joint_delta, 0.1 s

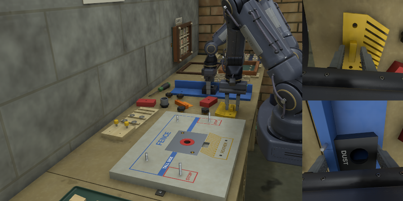R joints 19 30 9 106 -35 46 13, 437 -299 27, 0 0 -100, -2 100 0, 88. L joints -38 47 15 114 -37 42 -9, 290 -71 27, 0 0 -100, 100 0 0, 32. Torso joints 521. Base. Camera 141 1087 503, 40 -85 -35, -91 -40 -6

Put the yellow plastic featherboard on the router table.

R499499500501499500502490 L500500500500500500500468 B500500500
